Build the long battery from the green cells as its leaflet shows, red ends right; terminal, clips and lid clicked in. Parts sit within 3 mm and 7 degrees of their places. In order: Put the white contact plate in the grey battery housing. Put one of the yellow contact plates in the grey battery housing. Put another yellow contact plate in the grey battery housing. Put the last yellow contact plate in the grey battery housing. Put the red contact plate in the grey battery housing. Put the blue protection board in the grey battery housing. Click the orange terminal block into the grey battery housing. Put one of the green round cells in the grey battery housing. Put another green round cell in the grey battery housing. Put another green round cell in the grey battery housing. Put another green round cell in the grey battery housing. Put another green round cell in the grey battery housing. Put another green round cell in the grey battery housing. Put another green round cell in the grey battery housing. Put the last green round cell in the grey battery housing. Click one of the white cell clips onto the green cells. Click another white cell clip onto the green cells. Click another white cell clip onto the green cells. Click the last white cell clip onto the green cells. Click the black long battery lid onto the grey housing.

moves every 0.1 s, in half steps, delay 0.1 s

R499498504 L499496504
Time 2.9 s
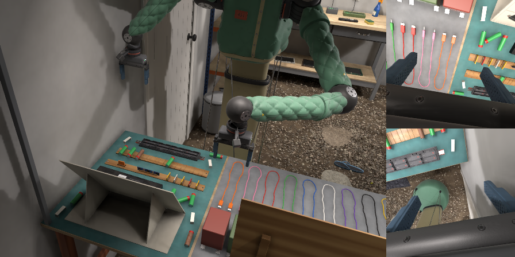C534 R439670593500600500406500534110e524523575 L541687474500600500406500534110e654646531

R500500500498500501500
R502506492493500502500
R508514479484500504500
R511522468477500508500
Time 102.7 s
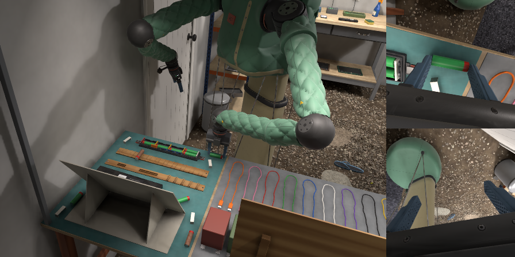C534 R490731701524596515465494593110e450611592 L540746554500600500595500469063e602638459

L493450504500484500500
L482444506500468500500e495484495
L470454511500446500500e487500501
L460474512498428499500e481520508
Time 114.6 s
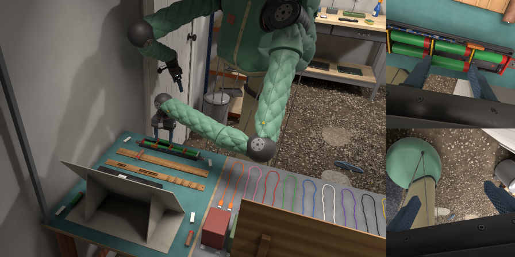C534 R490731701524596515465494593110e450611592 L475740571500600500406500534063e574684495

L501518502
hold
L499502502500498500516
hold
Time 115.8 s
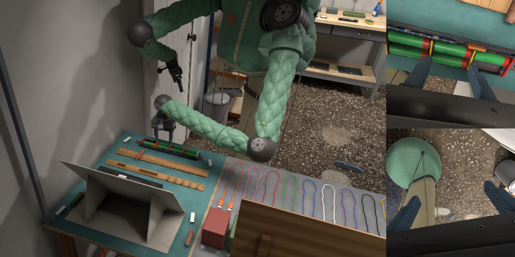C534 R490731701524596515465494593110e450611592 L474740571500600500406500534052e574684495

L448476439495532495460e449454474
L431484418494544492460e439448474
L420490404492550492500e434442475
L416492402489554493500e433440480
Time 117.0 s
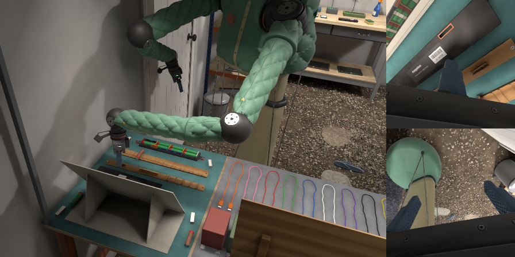C534 R490731701524596515465494593110e451611592 L427735515500597478479522595000e544653484

L435494431491538504500e460476512
L450494446493530502500
L468494465493522502500
L481496478495514503500
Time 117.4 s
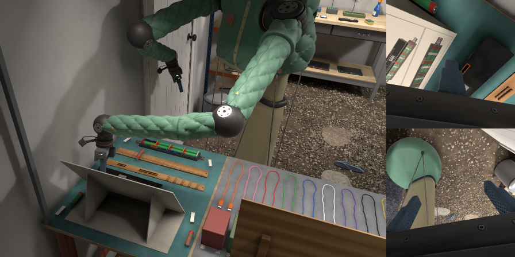C534 R490731701524596515465494593110e451612592 L414735501492596473503527596000e537647484

L492498492
hold
hold
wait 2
L501510502
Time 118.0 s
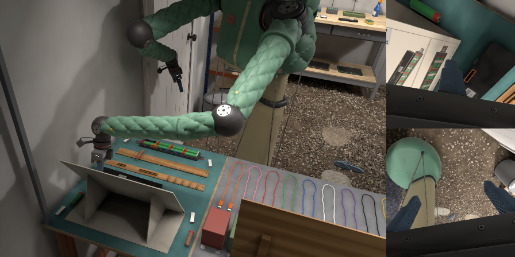C534 R490731701524596515465494593110e451612592 L413735499490596472507529596000e537646484

L499524502
L499536498502500499500
L497534489
L498520477
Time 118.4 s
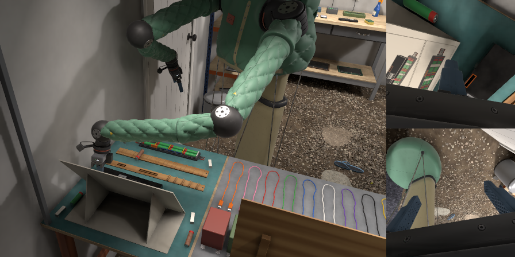C534 R490731701524596515465494593110e451612592 L412740498491596473507527596000e536648486

L496504468
L495496464
L496496462
L498496462
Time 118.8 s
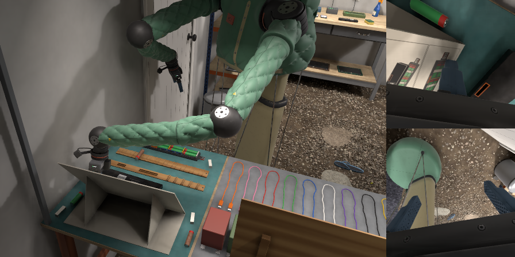C534 R490731701524596515465494593110e451612592 L411742491491596473507527596000e536649487

L498496462e481494509
L498498468
L496496474
hold
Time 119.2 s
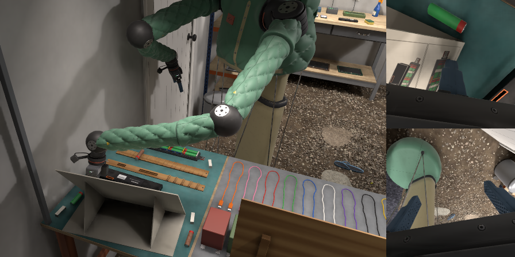C534 R490731701524596515465494593110e451612592 L410742484491596473507527596000e535647486

L501496498
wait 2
L502498492
L501498482
L501498473
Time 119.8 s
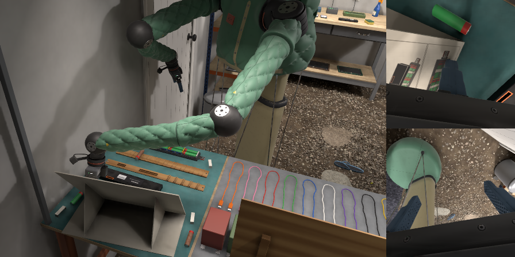C534 R490731701524596515465494593110e451612592 L410742482491596473507527596000e535647486

L501498471
L502496469
L502496468
L501496473
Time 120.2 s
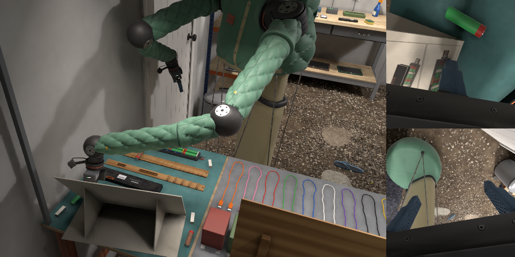C534 R490731701524596515465494593110e451612592 L410742476491596473508527596000e535647485

L501496480
L501496490
hold
hold
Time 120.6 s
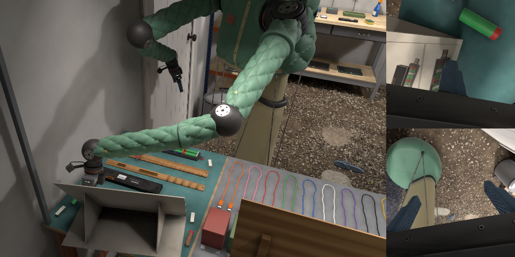C534 R490731701524596515465494593110e451612592 L410742471491596473507527596000e535647485

L495492511502502499500
L487486519507506498500
L474476537511512497500
L463470546516516494500
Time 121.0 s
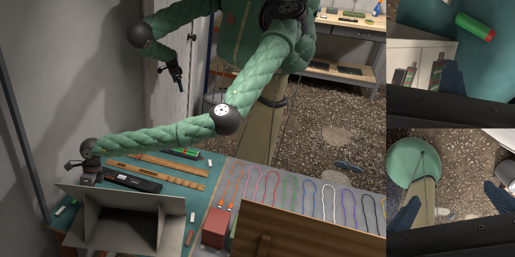C534 R490731701524596515465494593110e450612592 L407741474491597478512523597000e533646486

L451470543521520491500
L447478528524522488540
L452490510520520487540
L461498498517518490540
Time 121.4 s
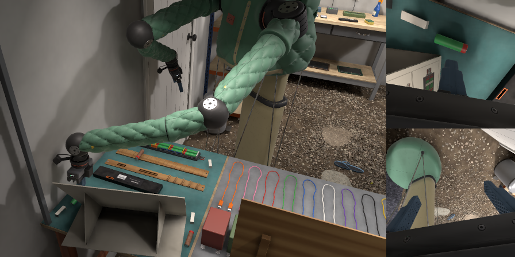C534 R490731701524596515465494593110e450612592 L398737480496600493525508596000e524645493

L476500496512512495540
L488496497507508498540
L498494499502504499530
hold
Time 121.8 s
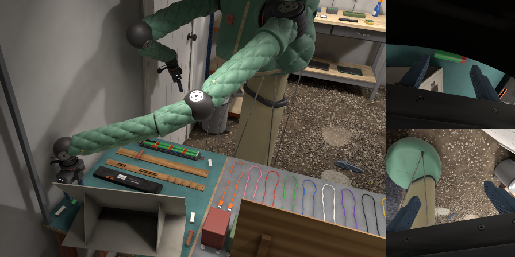C534 R490731701524596515465495593110e451612592 L392738479500600501533499594080e513643503

L503494503
hold
L501498504
L503506505
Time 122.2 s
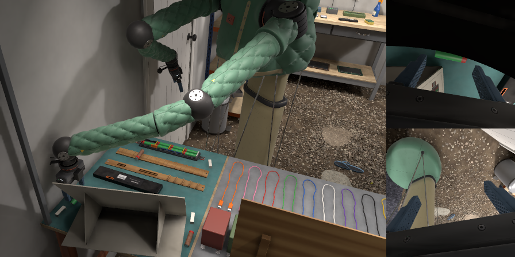C534 R490731702524596515465494593110e451612592 L393737479500600501533499594080e512643504

L502516507498500501500
L505524505
L505524505
L505522503
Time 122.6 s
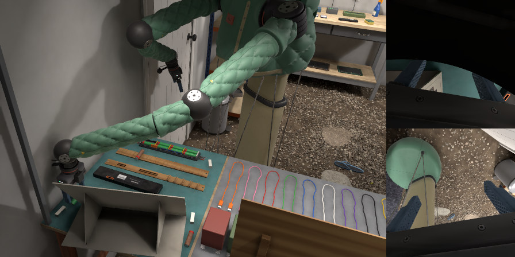C534 R490731702524596515465495593110e451612592 L392742479500600500533500594080e511645506

L505516505
hold
hold
hold
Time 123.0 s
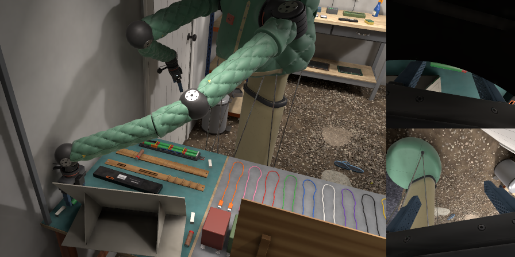C534 R490731702524596515465495593110e451612592 L392746479500600500534500594080e509646510

L506494502500498500500
hold
hold
hold
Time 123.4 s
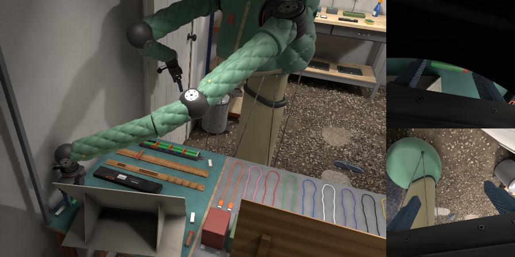C534 R490731702524596515465495593110e451612592 L392746479500600500533500594080e509646510

hold
L507492504
hold
hold
hold
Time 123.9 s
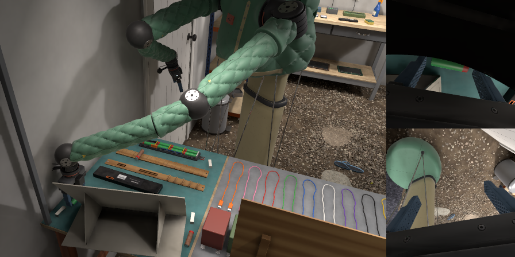C534 R490731702524596515465495593110e451612592 L392746479500600500533500594080e509646510

L505492503500500500460
L505492503500500500460
L505492503500500500460
L505494503499500502490
L505494503499500502490
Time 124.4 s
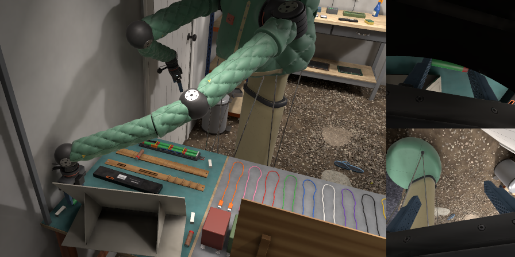C534 R490731702524596515465495593110e451612592 L392746479500600500533500594064e509646510

L507494504500500500490
hold
hold
hold
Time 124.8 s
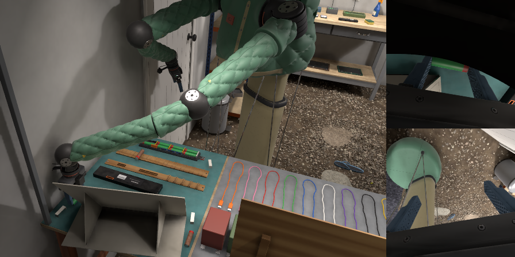C534 R490731702524596515465495593110e451612592 L392746479500600500533500594063e509646510

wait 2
L505478503
L505462503e483480510
L506452510499502502500e491480496
L509452521
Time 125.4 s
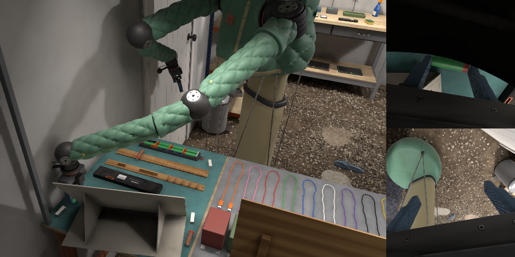C534 R490731702524596515465495593110e451612592 L393743480500600500533500594063e511645507

L516466541500498500500
L526480559500494500500
L535486571500484500500
L544484569500474500500
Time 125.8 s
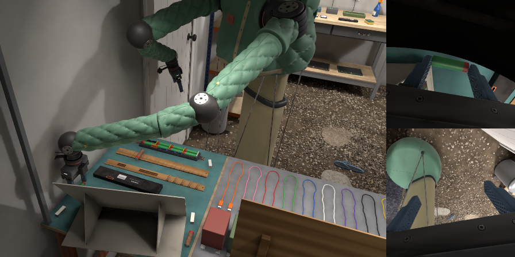C534 R490731701524596515465494593110e451612592 L395737487499600499532501595063e518644498

L551486575502466499500e529516483
L559490584502460499500
L566494596501454498500
L572498604500448500500
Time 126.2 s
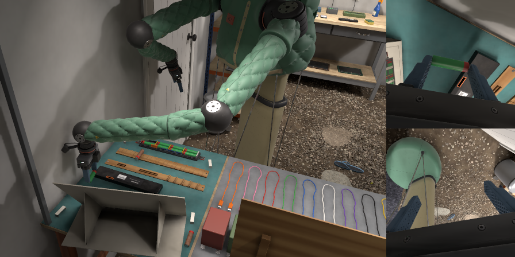C534 R490731701524596515465495593110e451612592 L405734502499600499509501600063e529647490

L575502609500446500500e538538498
L575502609502446499500e532538502
L576502611502446499500e529540508
L576502611501446498500
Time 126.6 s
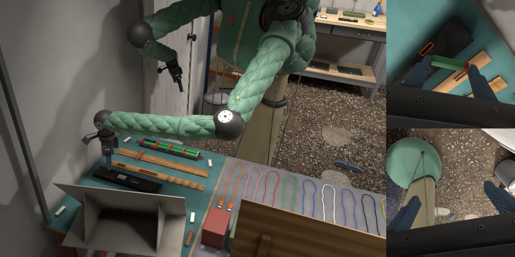C534 R490731701524596515465494593110e451612592 L420734524499600499472501596063e539654487

L578500613500444500500
L577502609500446500500
L577502609501446498500e524550527
L574502610501446498500e519550530
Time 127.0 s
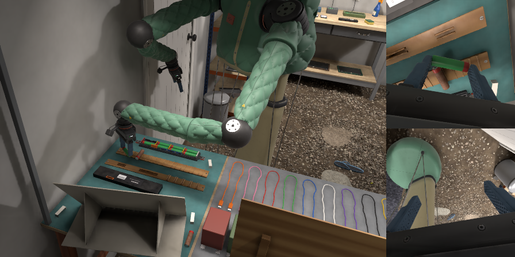C534 R490731701524596515465495593110e451612592 L436735546500600499438500578063e547664489

L572502606500448500500e518552534
L573504602500450500500e521556539
L559502584500458500500e515546537
L544506567500466500500e510538534
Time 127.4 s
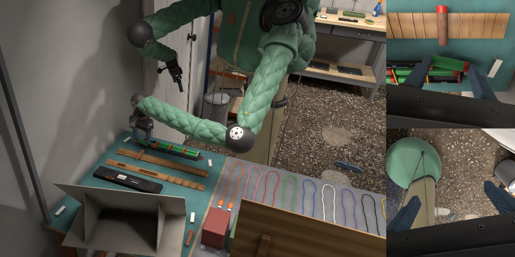C534 R490731702524596515465495593110e451611592 L451736567500600499413501550063e553674495

L530510545500478500500
L520512528501488498500
L510506511
L503500505500498500500
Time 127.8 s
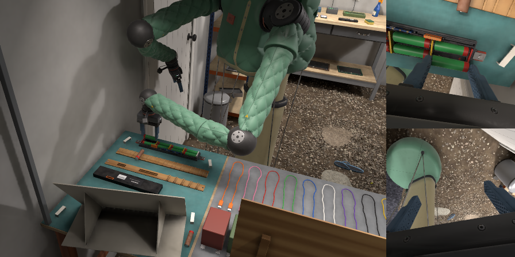C534 R490731702524596515465495593110e450611592 L457738577501600499406501534063e556680500

hold
hold
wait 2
L502498501
L502500501
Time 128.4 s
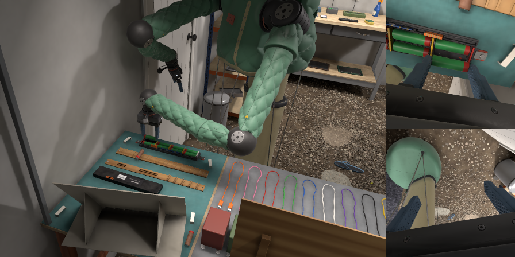C534 R490731702524596515465495593110e451611592 L457739578501600500406501533063e556681500

hold
L502498501
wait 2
L502508501
L502518501501500502500
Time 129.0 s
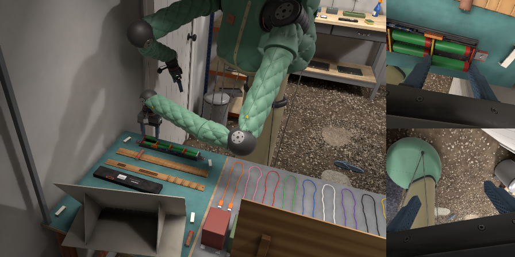C534 R490731702524596515465495593110e451611592 L458739578501600500406501533063e556681500

L502522501
L502518501
hold
L501502502500500500516
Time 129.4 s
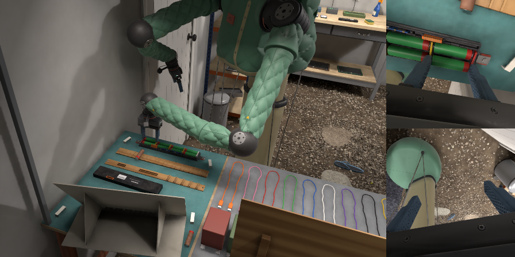C534 R490731702524596515465495593110e451611592 L458743577500600500406500533063e558682501

hold
hold
hold
hold
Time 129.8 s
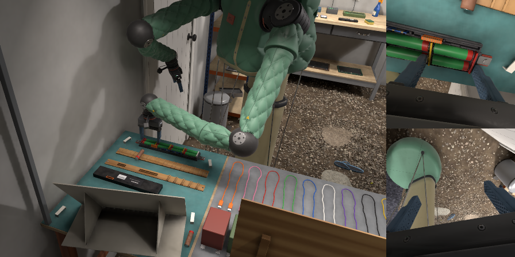C534 R490731702524596515465495593110e451611592 L458744578500600500406500533079e558683501

hold
L501482502498500499460
L500468500498500499460
L492462490498502501460
L484470473493502502479e481476485
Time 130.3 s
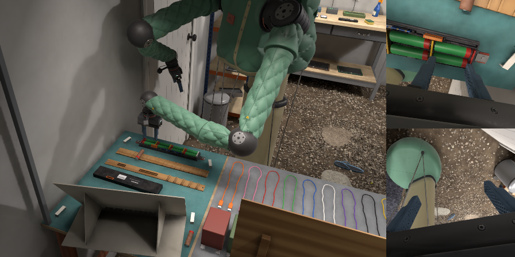C534 R490731702524596515465495593110e451611592 L457740577500600500406500533039e557682500

L465476443484506504500e473466478
L446484414478508507500e467458477
L431488393473510509500e467454475
L423488383472510511500e467452475
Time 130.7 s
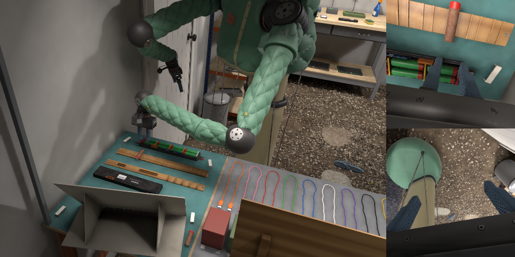C534 R490731702524596515465495593110e450611592 L449736564496599488407501537029e553676496

L420488380470512513500e467452477
L422486380469512515500e470456482
L420486380469512517500e471458484
L420488380471512517500e473462487
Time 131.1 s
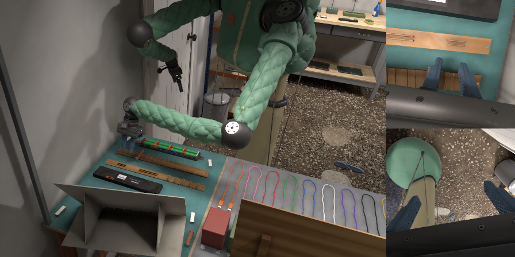C534 R490731701524596515465494593110e451611592 L432734538485594468411501545029e547666491

L421486384473512518500e473466491
L420486380471512517500e472468495
L420486380471512517500e471472499
L419486382472512520500e470478503
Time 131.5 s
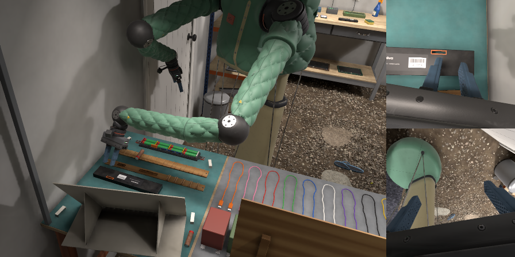C534 R490731701524596515465494593110e451611592 L416733514472584453414501552029e543658487

L419486384472512520500e469482508
L422488387474512520500e467486514
L431498401477512517500e466494520
L437506411479510515500e462500527
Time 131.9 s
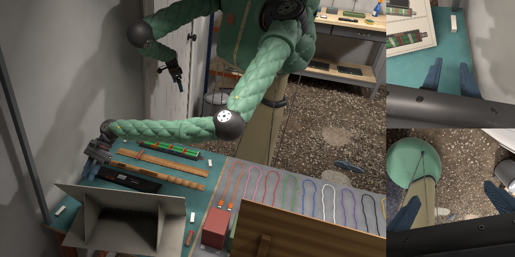C534 R490731701524596515465494593110e451611592 L399731489458569441419501558029e539653487

L447514426487506511500e458506534
L454520430e452506541
L458524439e449506546
L462524440499502502500e446506550
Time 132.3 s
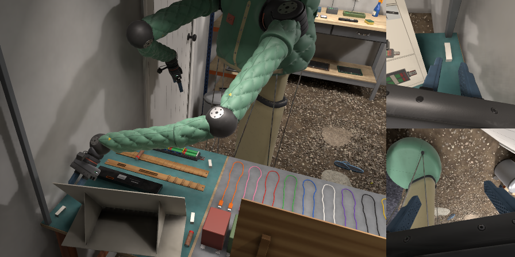C534 R490731701524596515465494593110e451612592 L388735472453562437421501561029e533653491

L472518457
L482510473
L494504492
L501500498
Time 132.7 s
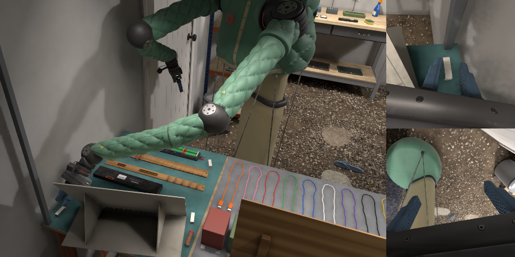C534 R490731701524596515465494593110e451612592 L382738464452562438421501562029e526653496

hold
hold
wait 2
L500496506
hold
